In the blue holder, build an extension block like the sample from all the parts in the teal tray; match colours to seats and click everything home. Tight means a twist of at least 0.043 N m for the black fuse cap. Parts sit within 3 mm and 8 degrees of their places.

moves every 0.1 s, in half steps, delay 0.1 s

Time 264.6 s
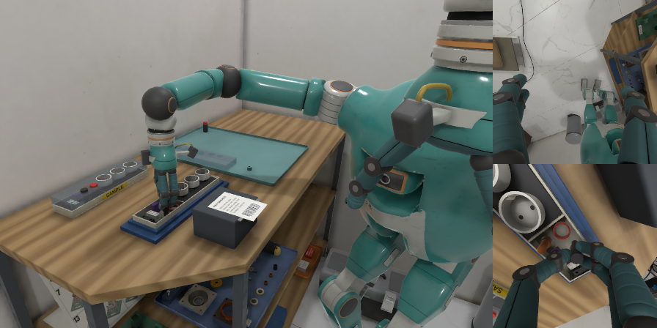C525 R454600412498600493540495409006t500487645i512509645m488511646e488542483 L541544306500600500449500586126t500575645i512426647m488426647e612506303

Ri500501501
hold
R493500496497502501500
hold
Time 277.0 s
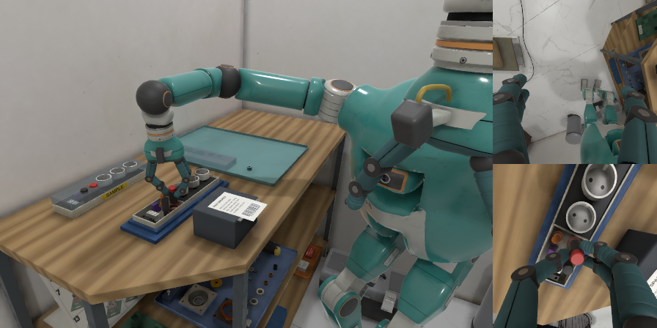C525 R457595419506599510600494501012t500485645i512515647m488514646e488541479 L540544306500600500449500586126t500575645i512426647m488426647e612505303

R499510497
R500510500
R500508500
R500506500
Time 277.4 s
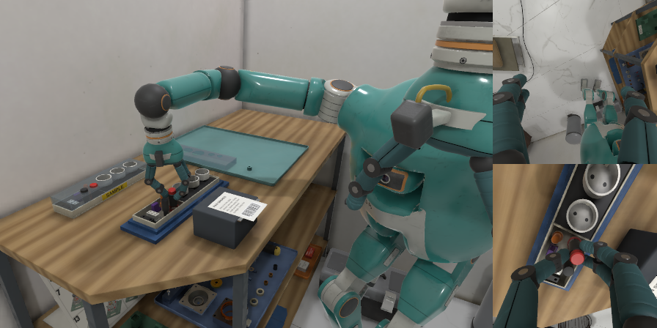C525 R457597418507599511600493501012t500485645i512515647m488514646e488542478 L540544306500600500449500586126t500575645i512426647m488426647e612505303

R500506500
R501506498
R499504497
R499504497498500499500
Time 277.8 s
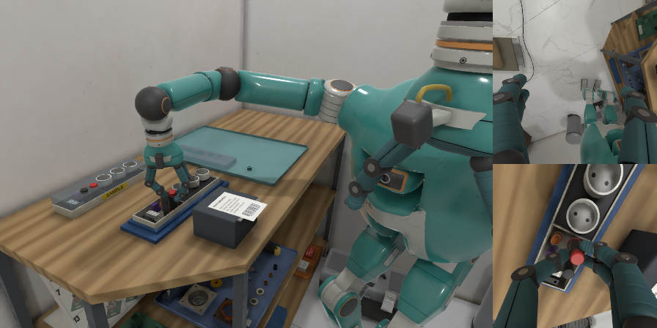C525 R457599418507599511600493501012t500485645i512515647m488514646e488543478 L540544306500600500449500586126t500575645i512426647m488426647e612505303

R500504500494500499500
R500502504489500499500
R500502509487500500500
R501502507487500500500
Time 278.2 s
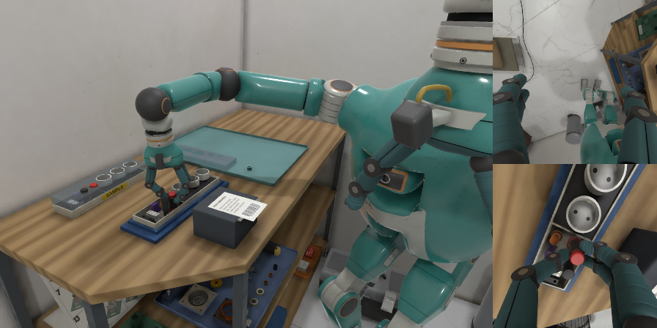C525 R457599418507600507600493501012t500485645i512515647m488514647e488543480 L540544306500600500449500586126t500575645i512426647m488426647e612505303

R500500504491500500500
hold
R500500500
hold
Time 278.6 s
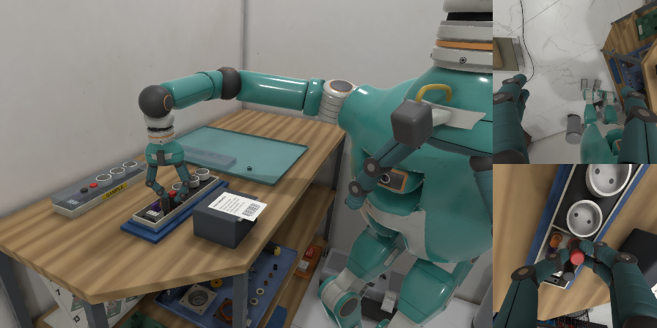C525 R457600419507600500600493502012t500485645i512515647m488514647e489544484 L540544306500600500449500586126t500575645i512426647m488426647e612505303

R500502500t500507498i500493497m500493497
R500506500t500516493i500486494m500486494
R500512500t500526486i500478489m500478489
R500516500t500528484i500478489m500477489
R500518500i500478489
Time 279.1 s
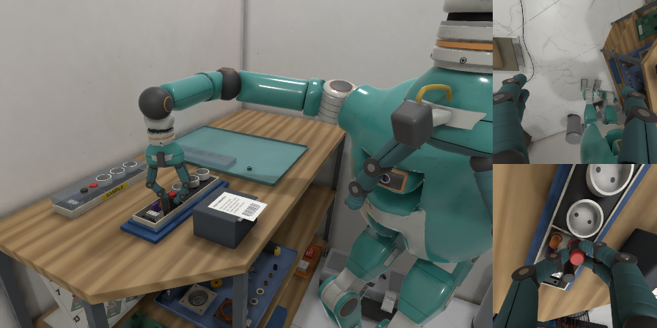C525 R457601419507600500600493502010t500486645i512513646m488513646e488544484 L540544306500600500449500586126t500575645i512426647m488426647e612505303

R502522501
R502528501t500526486m500477489
R501534503t500527484i500478490m500478490
R501538503
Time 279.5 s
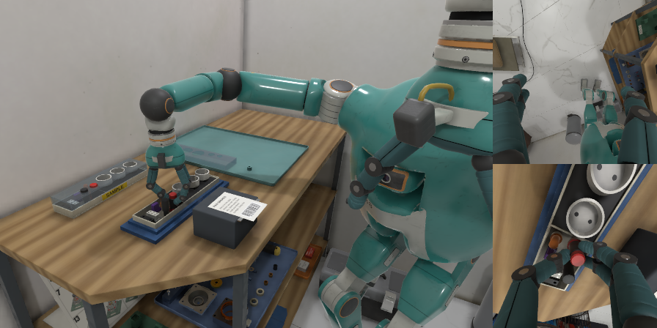C525 R457601419506600499600494502009t500487644i512513645m488513645e488545484 L541544306500600500449500586126t500575645i512426647m488426647e612505303

R502538501
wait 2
R502528501
R502520501
R502512501
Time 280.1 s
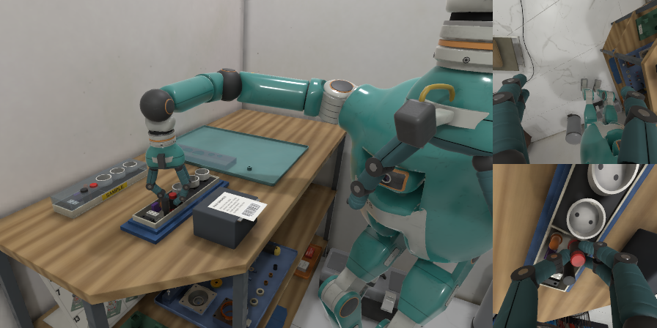C525 R457602419506600499600494502008t500487643i512513645m488513645e488545484 L541544306500600500449500586126t500575645i512426647m488426647e612505303

R502504501t500521490i500483493m500483493
R502502501t500507497i500494498m500494498
Rt500499500i500501500m500501500
Rt500498500i500502500m500502500
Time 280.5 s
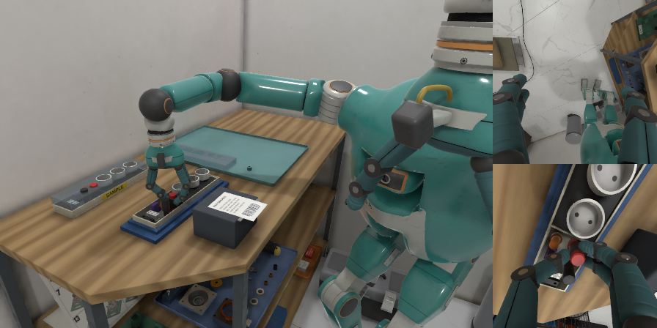C525 R457601419507600500600493502010t500486644i512513645m488513645e488545484 L540544306500600500449500586126t500575645i512426647m488426647e612505303

R500504500t500498500i500503500m500503500
Rt500497500i500504500m500504500
Rt500493501i500507501m500507501
Rt500492501i500507501m500507501
Rt500495501i500505501m500505501
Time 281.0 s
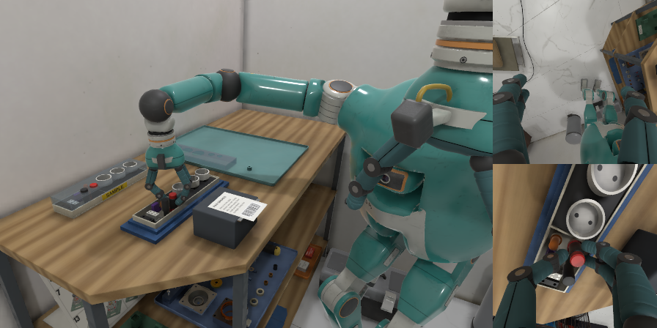C525 R457602419507600500600493502019t500482644i512518646m488518646e488545484 L540544306500600500449500586126t500575645i512426647m488426647e612505303

hold
hold
hold
R500480500e502486501
R499460502t500495500i500505500m500505500e504476502
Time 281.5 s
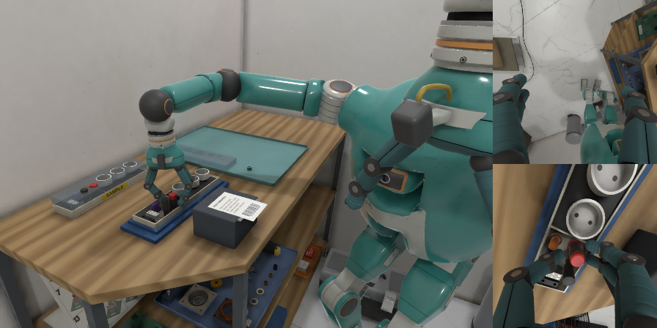C525 R457602419507600500600493502029t500477645i512522646m488523647e488545484 L540544306500600500449500586126t500575645i512426647m488426647e612505303

R499442511500502500500t500487500i500513500m500513500
R499438524500508500500t500479500i500521500m500521500
R501460550500526500500t500476500i500524500m500524500
R501484572502544501500i500518500
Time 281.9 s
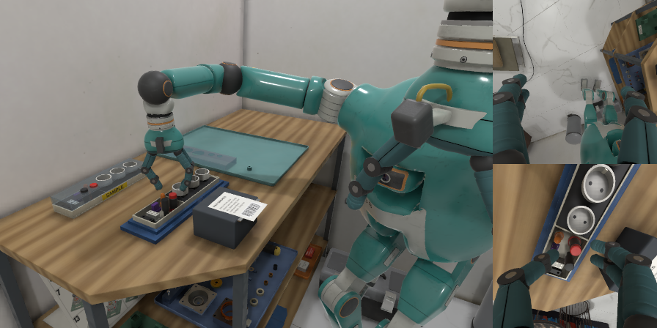C525 R457591422507600500600493499050t500466645i512533647m488533647e489540486 L540544306500600500449500586126t500575645i512426647m488426647e612505303

R501500581502558501500t500490500
R503502578501564503500
R505504574501566503500
R503504573501568503500
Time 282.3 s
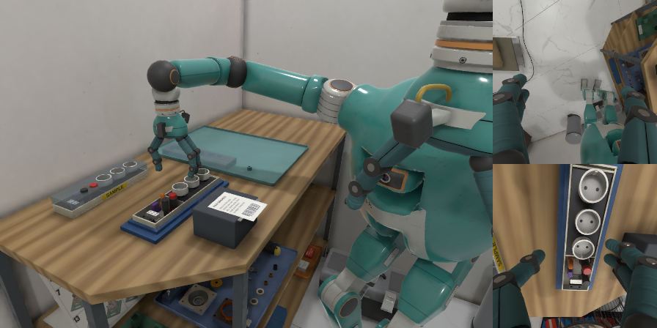C525 R457589438505600498592495460084t500448645i512550647m488550647e495537501 L540544306500600500449500586126t500575645i512426647m488426647e612505303

R500504574502568501500
R500504574502568501500
R503504573502566501500
R503504573502566501500
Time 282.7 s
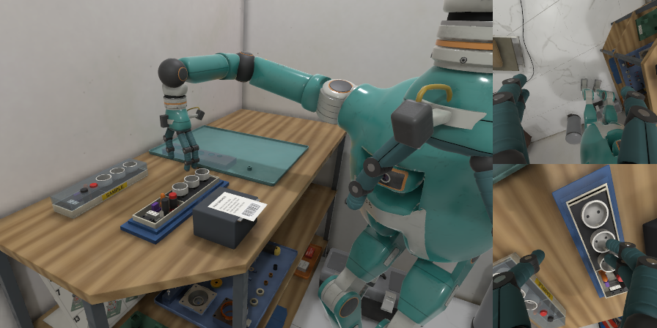C525 R458590454502600497561496421085t500448645i512551647m488550647e502535514 L540544306500600500449500586126t500575645i512426647m488426647e612505303

R502504575503568499500
R502504575503568499500
R503504573502566501500
R501506572502566501500
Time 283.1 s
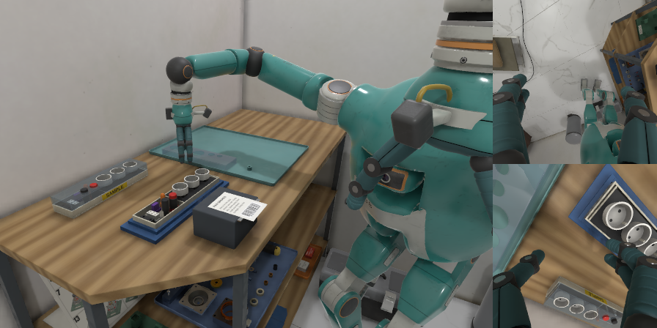C525 R458591470501600498515498401085t500448645i512551647m488550647e511532523 L540544306500600500449500586126t500575645i512426647m488426647e612505303

R501512572503566499500
R501518572503562499500
R502524566503548499500e528498521
R500526556502530501500
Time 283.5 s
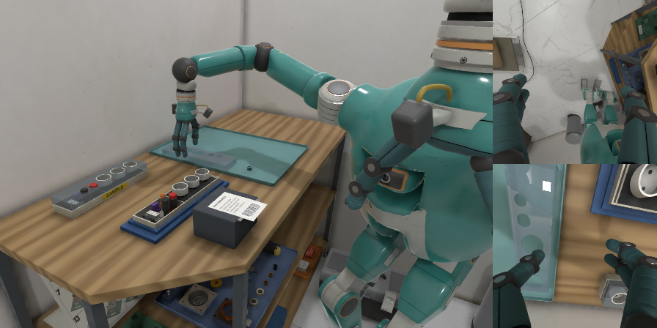C525 R459593485500600499467499406085t500448645i512551647m488550647e519529529 L540544306500600500449500586126t500575645i512426647m488426647e612505303

R501528534500514500500
R501530516501506498500
R500520504
hold
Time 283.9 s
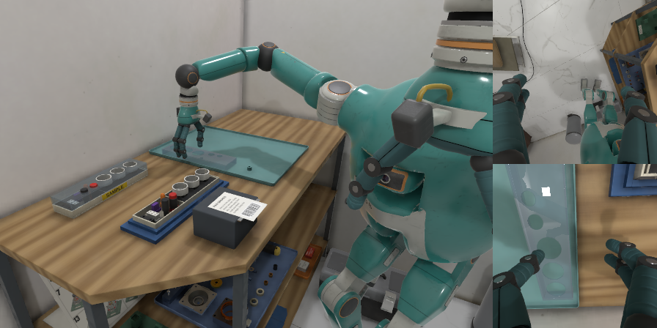C525 R459599494500600500453500412085t500448645i512551647m488550647e522529531 L541544306500600500449500586126t500575645i512426647m488426647e612505303

hold
hold
R499510502
R497520505499500502500
R497524505
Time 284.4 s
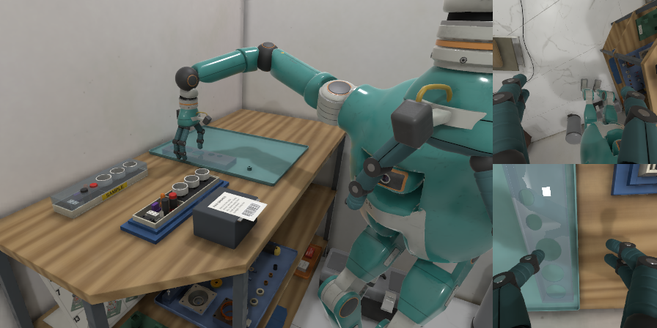C525 R459601494500600500453500412085t500448645i512551647m488550647e521529531 L540544306500600500449500586126t500575645i512426647m488426647e612505303

R499524502
R500520500
R500514500
R504506506
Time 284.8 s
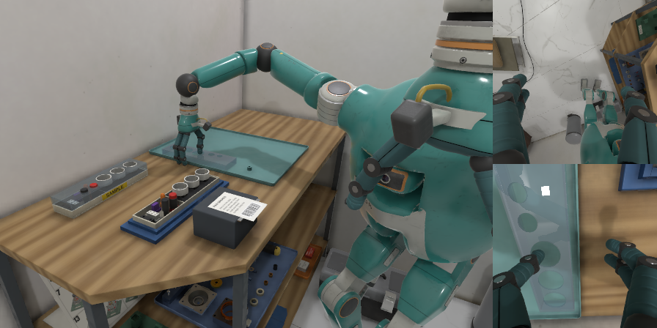C525 R458606495500600500453500412085t500448645i512551647m488550647e521530531 L540544306500600500449500586126t500575645i512426647m488426647e612505303

R507502513
R510500516
R510500516
R508500515
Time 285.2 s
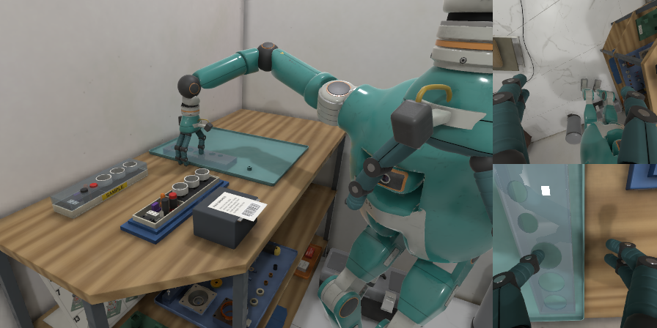C525 R459607497500600500453499412085t500448645i512551647m488550647e522529532 L540544306500600500449500586126t500575645i512426647m488426647e612505303

R506500514
hold
R500498500
R499484497
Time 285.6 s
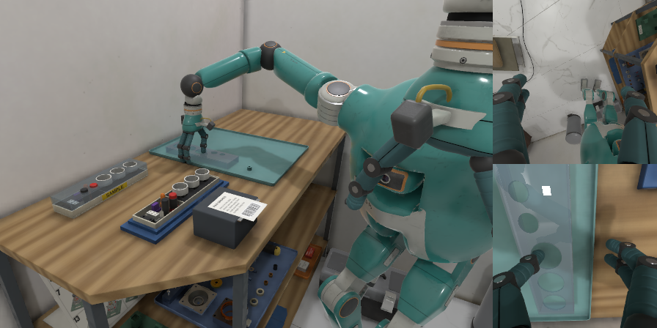C525 R461607499500600500453499412085t500448645i512551647m488550647e524529533 L540544306500600500449500586126t500575645i512426647m488426647e612505303

R500470500
R505466516
R511470531
R518486540
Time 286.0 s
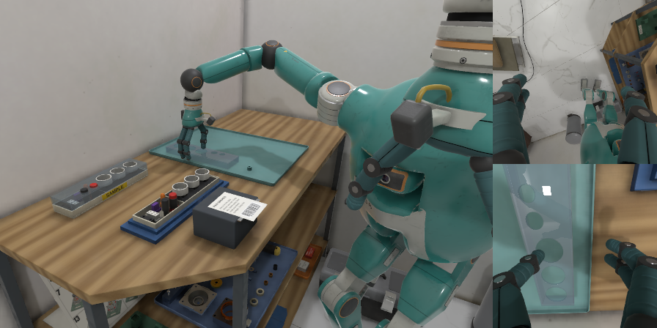C525 R461602500500600500453499412085t500448645i512551647m488550647e526528534 L540544306500600500449500586126t500575645i512426647m488426647e612505303

R516502540
R510514528
R506520514502502501500
R502514505
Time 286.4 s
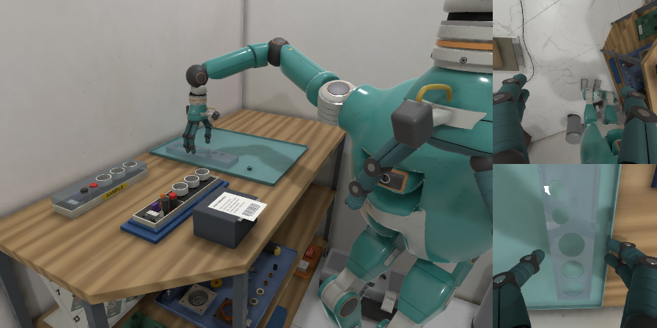C525 R464601508500600499453499412085t500448645i512551647m488550647e531526536 L540544306500600500449500586126t500575645i512426647m488426647e612505303

hold
R500500500
hold
hold
R500506500501502498500
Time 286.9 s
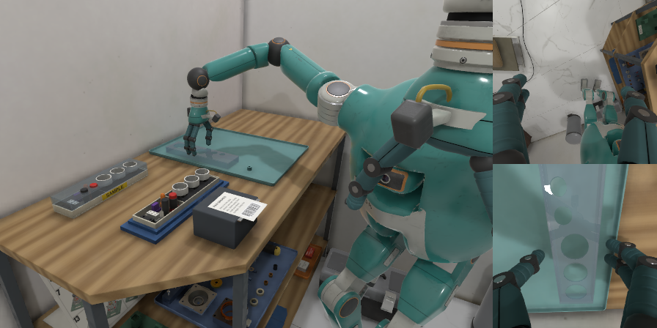C525 R465603509499600500452500412085t500448645i512551647m488550647e531526536 L540544306500600500449500586126t500575645i512426647m488426647e612505303

R499510502499504497500
R499516502
R501518503
R502516501
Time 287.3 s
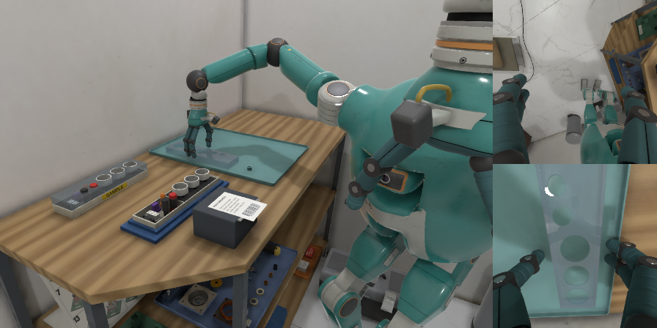C525 R464606509500600500450500413085t500448645i512551647m488550647e530526535 L540544306500600500449500586126t500575645i512426647m488426647e612505303

R500512500
hold
R500502500
Rt500507500i500496500m500496500
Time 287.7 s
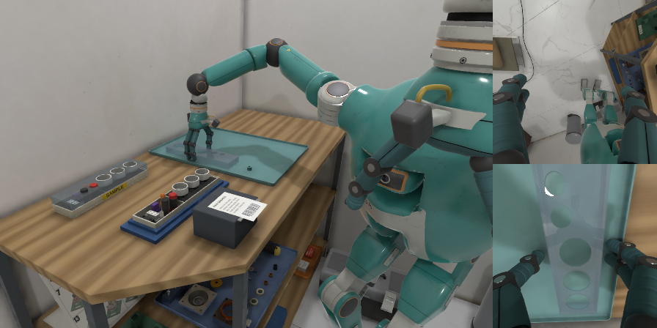C525 R465608509500600500450500413085t500448645i512551647m488550647e530526535 L540544306500600500449500586126t500575645i512426647m488426647e612505303

Rt500513500i500488500m500488500
hold
Rt500501500i500499500m500499500
Rt500506500i500497500m500497500
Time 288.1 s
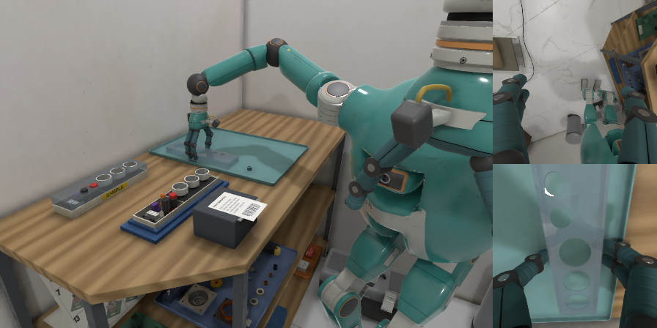C525 R465608509500600500450500413069t500457646i512543647m488543647e530526535 L540544306500600500449500586126t500575645i512426647m488426647e612505303

Rt500516498i500490499m500490499
Rt500521497i500485499m500485499
hold
Rt500523495i500479497m500479497
hold
Rm500480497
R500498500i500480497
R500484500
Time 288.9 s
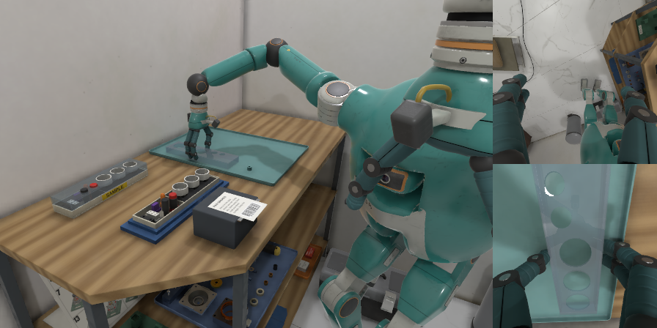C525 R465608509500600500450500413066t500459645i512542647m488542647e530526535 L540544306500600500449500586126t500575645i512426647m488426647e612505303

R499468497
R498450490500502500500
R498436477500508500500
R497432453500526500500
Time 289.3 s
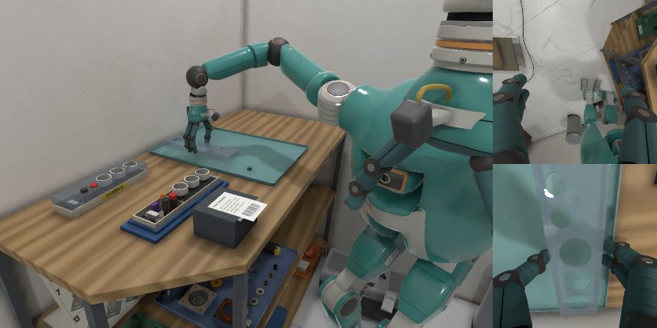C525 R464600507500600500449500414066t500459645i512542647m488542647e531525536 L540544306500600500449500586126t500575645i512426647m488426647e612505303

R495436430500544500500
R494454411500556500500
R494474402500562500500
R494488398500564500500
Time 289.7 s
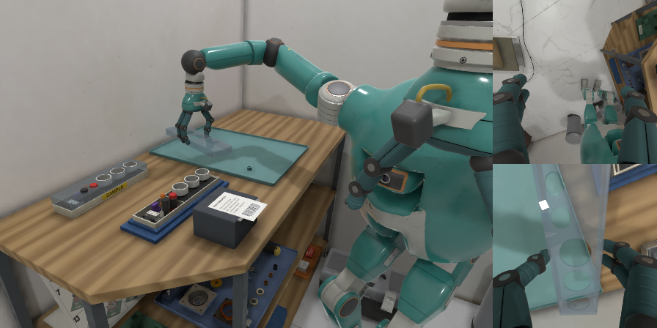C525 R463587489500600500420500440066t500459645i512542647m488542647e524527532 L540544306500600500449500586126t500575645i512426647m488426647e612505303

R495492396498566499500
R495492396498566499500
R495492396500566500500
R493494395500566500500e440518442
